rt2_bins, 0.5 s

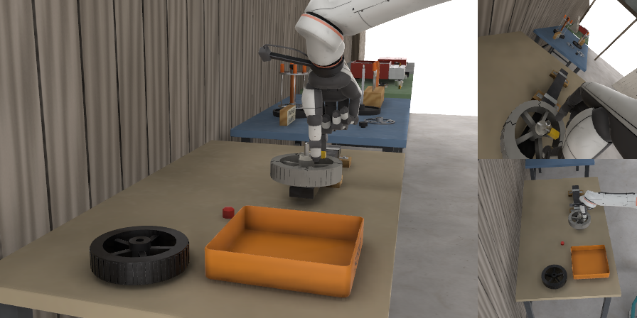R 773 -267 121, 0 0 -100, 28 -96 0, 36, tips 21 26 176, 21 106 178, 9 62 106, -14 57 94, -30 55 85. Camera 269 808 382, 54 -81 -24, -83 -55 0

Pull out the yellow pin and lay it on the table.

0 129 128 128 128 128 126 187 128 128 128 128 128 128 128 128 128 128 128 128 128 128 128
